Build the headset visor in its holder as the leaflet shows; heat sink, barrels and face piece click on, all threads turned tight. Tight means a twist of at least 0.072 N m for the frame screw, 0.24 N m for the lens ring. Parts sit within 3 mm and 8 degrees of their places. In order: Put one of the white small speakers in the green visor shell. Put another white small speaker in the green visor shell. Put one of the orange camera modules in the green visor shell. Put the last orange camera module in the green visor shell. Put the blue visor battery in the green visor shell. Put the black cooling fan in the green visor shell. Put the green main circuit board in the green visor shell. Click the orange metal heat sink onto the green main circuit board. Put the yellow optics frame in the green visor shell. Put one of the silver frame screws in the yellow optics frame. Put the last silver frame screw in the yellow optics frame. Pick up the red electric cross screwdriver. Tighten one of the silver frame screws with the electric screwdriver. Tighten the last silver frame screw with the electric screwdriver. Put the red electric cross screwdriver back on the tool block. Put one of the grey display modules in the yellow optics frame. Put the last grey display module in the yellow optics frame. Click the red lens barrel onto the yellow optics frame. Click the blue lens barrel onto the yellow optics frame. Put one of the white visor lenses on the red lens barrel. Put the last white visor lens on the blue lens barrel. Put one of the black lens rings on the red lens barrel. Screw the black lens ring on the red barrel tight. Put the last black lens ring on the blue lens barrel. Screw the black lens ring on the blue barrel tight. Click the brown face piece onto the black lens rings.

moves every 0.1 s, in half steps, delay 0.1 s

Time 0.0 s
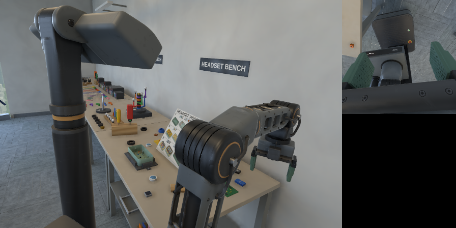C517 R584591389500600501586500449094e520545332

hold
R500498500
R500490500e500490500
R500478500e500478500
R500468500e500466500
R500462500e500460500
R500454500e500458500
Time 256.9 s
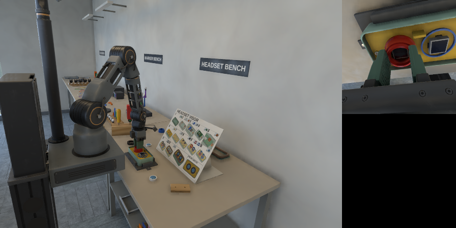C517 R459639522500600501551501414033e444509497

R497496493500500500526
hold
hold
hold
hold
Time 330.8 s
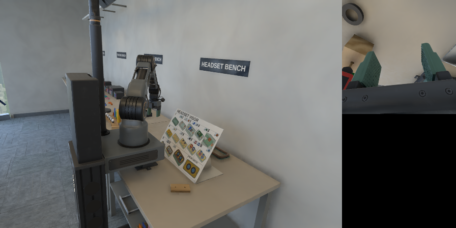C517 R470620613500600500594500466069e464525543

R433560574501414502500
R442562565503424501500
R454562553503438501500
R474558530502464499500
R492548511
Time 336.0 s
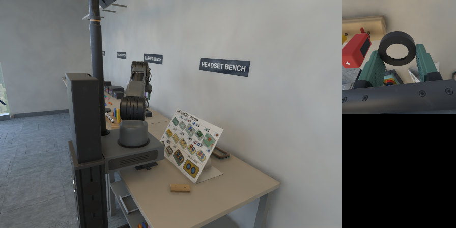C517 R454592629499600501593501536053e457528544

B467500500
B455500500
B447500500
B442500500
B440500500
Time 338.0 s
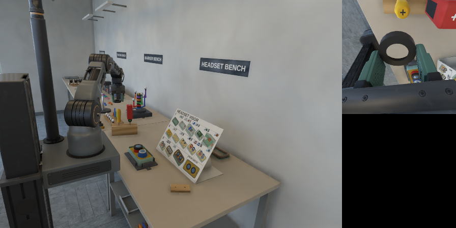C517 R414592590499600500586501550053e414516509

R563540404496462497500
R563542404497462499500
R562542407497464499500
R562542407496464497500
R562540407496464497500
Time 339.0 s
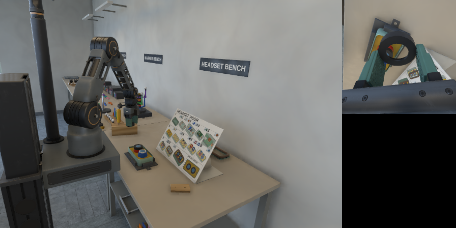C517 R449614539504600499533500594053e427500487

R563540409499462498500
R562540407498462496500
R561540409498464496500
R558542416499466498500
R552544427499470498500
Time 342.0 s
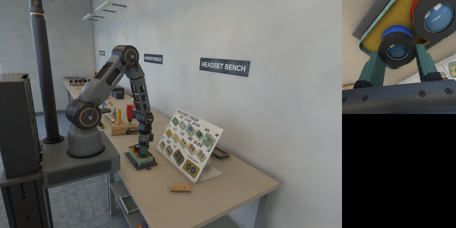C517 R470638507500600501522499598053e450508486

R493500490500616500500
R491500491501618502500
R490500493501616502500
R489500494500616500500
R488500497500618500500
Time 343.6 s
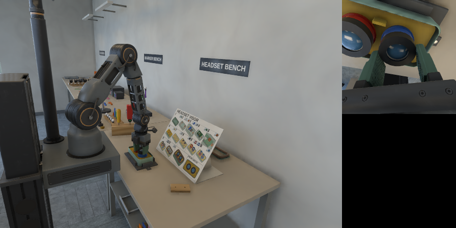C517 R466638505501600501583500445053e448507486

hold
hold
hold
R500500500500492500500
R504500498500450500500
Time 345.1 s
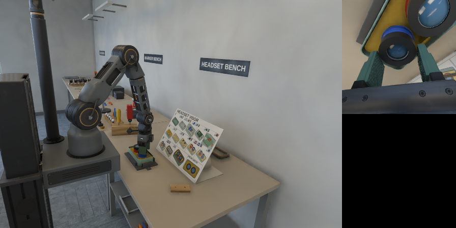C517 R470638507500600500502500600057e449509486

R501500502500476500500
hold
R500500500
hold
R500500500500508500494
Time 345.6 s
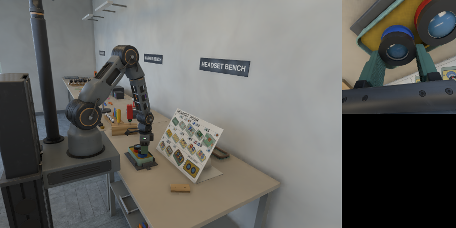C517 R470638508500600500491500600053e449509486

R500500496500550500500
R498500490502596499500
R495500489502614499500
R493500490501616502500
R491500491501618502500
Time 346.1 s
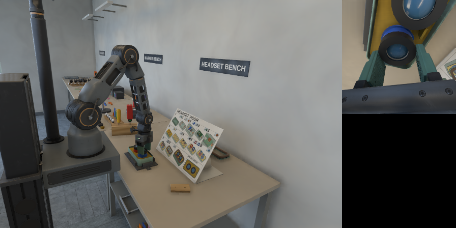C517 R470638505500600501567499574052e449508485

R490500493502618499500
R488500497502618499500
R487502500503616501500
R487502501501616502500
R488500503501610502510
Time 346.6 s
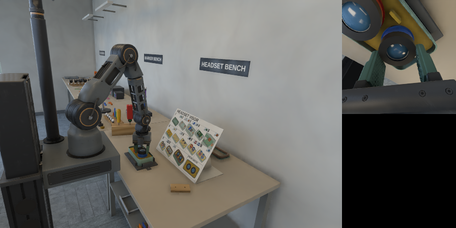C517 R466638504500600501596500472053e448507485

R493500503500568500505
R496500502500522500500
hold
R500500500
hold
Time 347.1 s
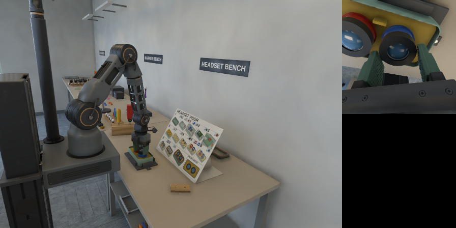C517 R465638505501600501583500445058e448507486

R502500499500492500500
R505500497500450500500
R509500496500406500500
R512500497500386500500
R513500500499382498500
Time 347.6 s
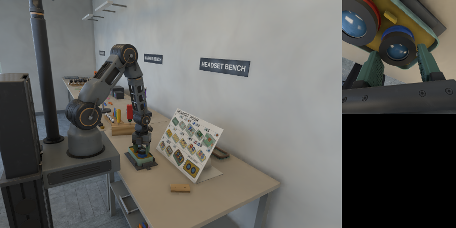C517 R467638504500600501600500501058e449508485

R513500505499382498500
R511500506499382498500
R508500507500382500500
R507498510500382500500
R506498513499384498500
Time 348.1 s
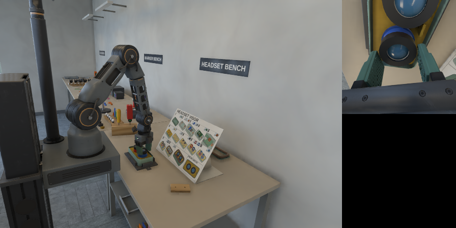C517 R470638506500600501542499591058e450508485

R503500512499392498500
R501500506500432500500
hold
R500500500500498500500
hold
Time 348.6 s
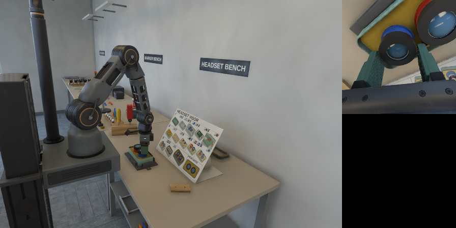C517 R470638508500600501491499600058e449509486

hold
R500500500500500500489
hold
hold
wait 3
R499500498500508500500
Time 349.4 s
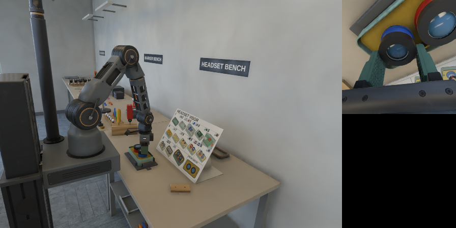C517 R470638508500600501492499600053e449509486

R499500494500550500500
R499500489500594500500
R497500488501614502500
R493500490501618502500
R491500491500618500500
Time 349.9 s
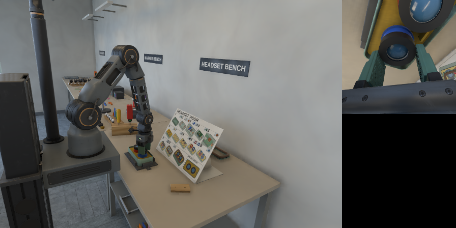C517 R470638506500600501549499587053e450508485

R490500493500616500500
R488500497501616502500
R486500498501618502500
R487500501500618500500
R488500503501610502510
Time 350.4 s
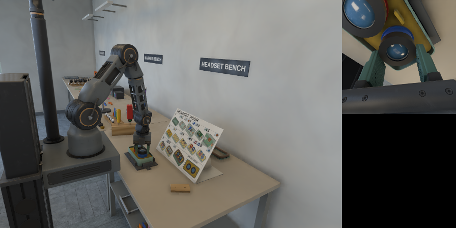C517 R467638504501600501599499483053e448507485

R493500503501568502505
R496500502500524500500
hold
hold
hold
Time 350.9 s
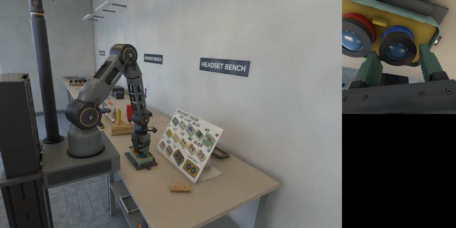C517 R465639505501600501583500444063e448507486

R502500499500492500500
R505500497500450500500
R509500496500406500500
R512500497500386500500
R513500500500382500500
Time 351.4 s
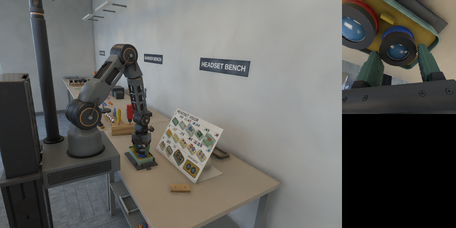C517 R467639504501600502599500489058e449508485

R512500503499382498500
R511500506499382498500
R509500509499380498500
R507500510499382498500
R505498511499384498500
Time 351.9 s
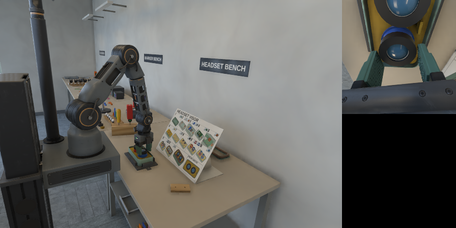C517 R470639506500600501552499585058e450508486

R503498512498392501489
R502500508498432501500
R501500502500476500500
R500500500
R499500498500510500500
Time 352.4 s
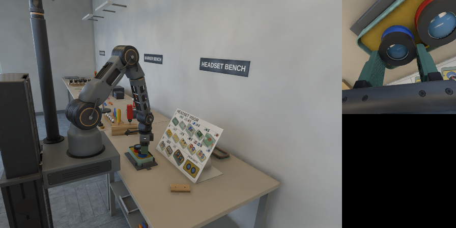C517 R470638508500600500491500600053e449509486

R499500494500550500493
R498500490502594499504
R497500488502614499500
R493502490501618502500
R491502491501618502500
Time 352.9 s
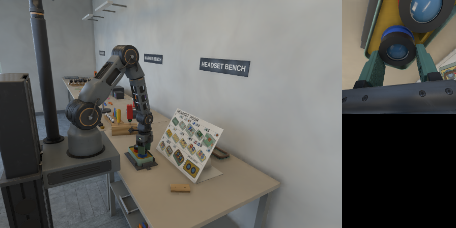C517 R470638506500600501558499581053e450508485

R490502493502618499500
R488500497500618500500
R488502499500616500500
R487502501502616499500
R488502503502608499500
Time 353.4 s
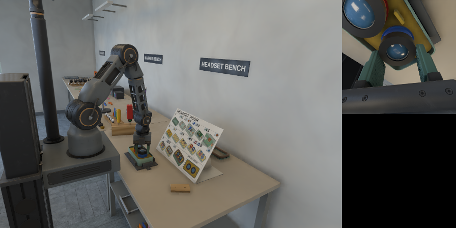C517 R467639504500600501599500483053e448507485

R493500503500568500500
R496500502500524500500
hold
hold
R500500500500500500510
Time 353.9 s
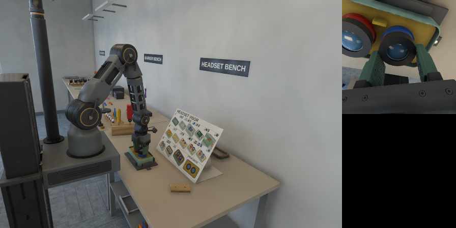C517 R466639505501600502583500444053e448507486

R500500500500500500504
hold
hold
R500500500500490500500
R505500497500450500500
R509500496500406500500
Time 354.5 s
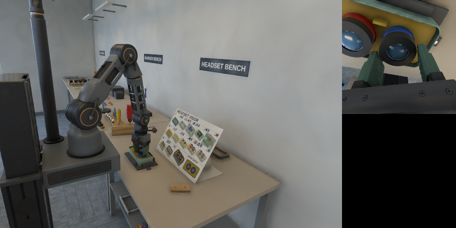C517 R466639505501600502587500451057e448507486

R512500497499386498500
R513500500499382498500
R512500503497382499500
R511500506497382499500
R509500509500382500500
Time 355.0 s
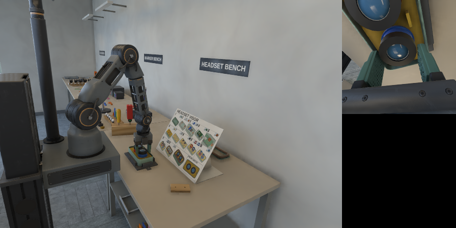C517 R469639505500600501584499554057e449508485

R507500510500384500500
R505498511499384498500
R503498512499390498490
R501500506500432500500
hold
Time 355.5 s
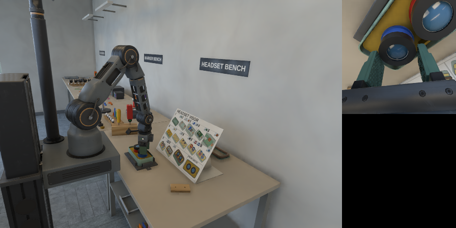C517 R470638507501600500502500600057e449509486

R500500500500496500500
hold
R500500500
R500500500500510500500
R499500494500550500493
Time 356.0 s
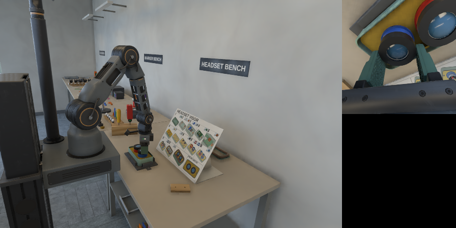C517 R470639508501600500492500600053e449509486

R498500490501594502504
R497500488501614502500
R493500490500616500500
R491500491500618500500
R489500492503618501500
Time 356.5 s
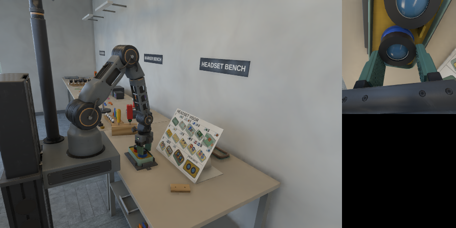C517 R469639505500600501575499566053e449508485

R487500495503618501500
R488500499500618500500
R487502501500618500500
R488502503501608502510
R493500503501566502505
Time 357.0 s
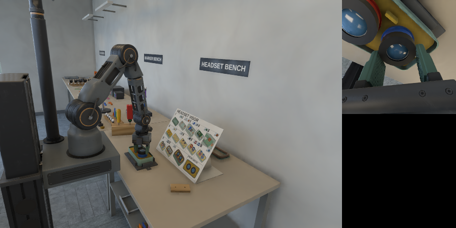C517 R466639504501600501596500471053e448508485

R496500502500524500500
hold
R500500500500492500500
R505500497500450500500
R511500495500406500500
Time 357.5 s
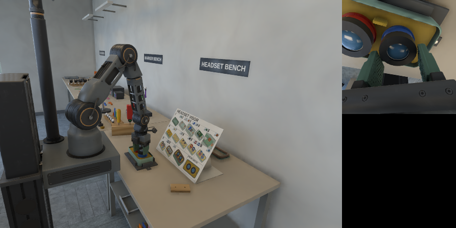C517 R466639505501600501587500451058e448507486

R513500499500386500500
R512500501499382498500
R512500503499382498500
R511498506500382500500
R511498508500382500500
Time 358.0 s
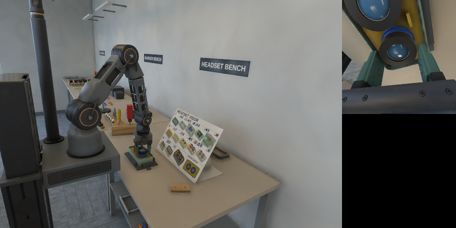C517 R469639505500600501585499553058e450508485

R507500510499382498500
R505500511499382498500
R503500512499390498489
R501500506500434500500
R499500503500478500500
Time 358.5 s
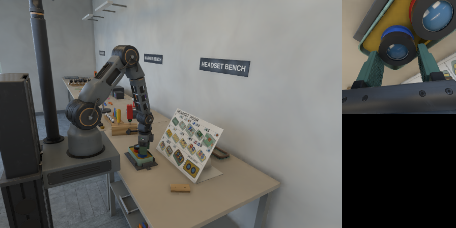C517 R470639508500600501496499600058e450509486

hold
R500500500500500500500
hold
R500500500500508500494
R499500494500550500500
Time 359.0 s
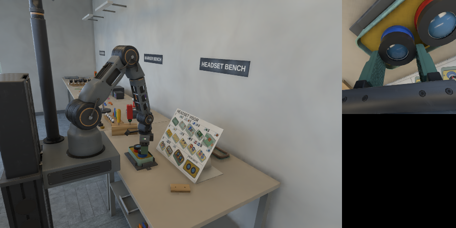C517 R470639508500600501493499600053e450509486

R498500490500594500500
R497502488501612502500
R493502490501618502500
R491502491500618500500
R489502492500618500500
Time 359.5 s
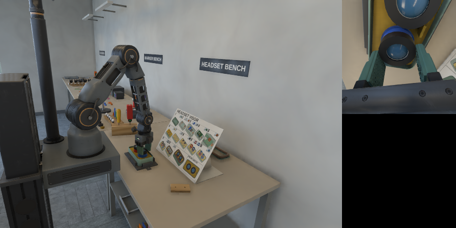C517 R469639505500600501575499566053e450508485

R487502495501618502500
R486502498501616502500
R487502501501616502500
R488500503501610502510
R493500503501566502505
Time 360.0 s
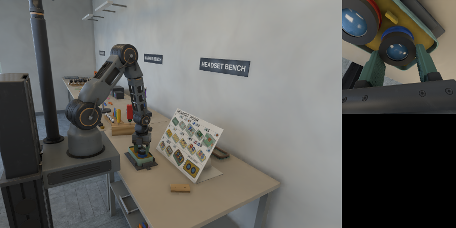C517 R466639505501600502593500462053e448507486

R496500502501524502500
hold
hold
hold
R502500499500492500500
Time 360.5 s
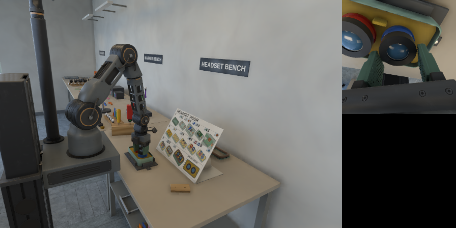C517 R466639505501600502583500444058e448507486

R505500497500450500500
R509500496498406501500
R513500499497386499500
R513500500499382498500
R512500503500382500500
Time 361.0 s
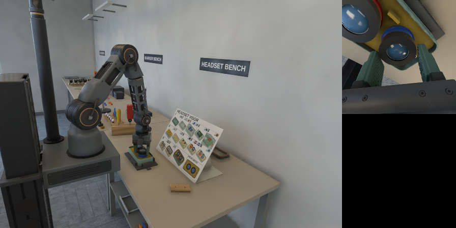C517 R468639504500600501599500512058e449508485

R511500506500382500500
R509500509499382498500
R507498510499382498500
R505498511500384500500
R503500512500390500500
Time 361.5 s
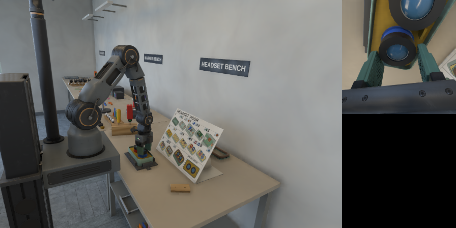C517 R470639506500600501533499594058e450509486

R501502506500432500500
R499500503500478500500
hold
R500500500500500500500
R500500500500500500489
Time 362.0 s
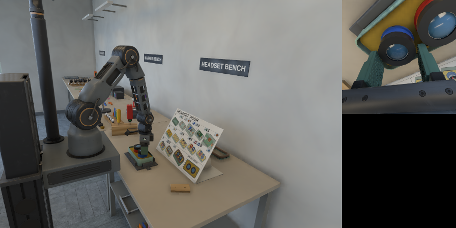C517 R470639508500600501492499600058e450509486

hold
hold
hold
hold
hold
R501500497500508500500
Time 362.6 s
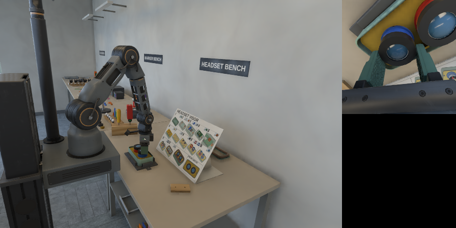C517 R470639508500600501492499600053e450509486

R499500494500550500500
R498502490500594500500
R497502488500612500500
R493502490500618500500
R491502491501618502500
